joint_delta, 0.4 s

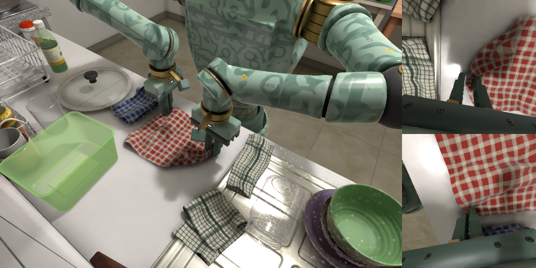R joints 120 22 -113 126 -112 80 -13, 381 -63 318, -1 0 -100, 100 3 -1, 4. L joints 112 38 -106 124 115 -92 107, 431 134 320, 0 0 -100, -10 -100 0, 18. Torso joints 195. Base. Camera 770 325 810, -55 -37 -75, -58 82 2

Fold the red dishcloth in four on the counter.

R507502510534497507529536 L505506496520499500513518 B500500500
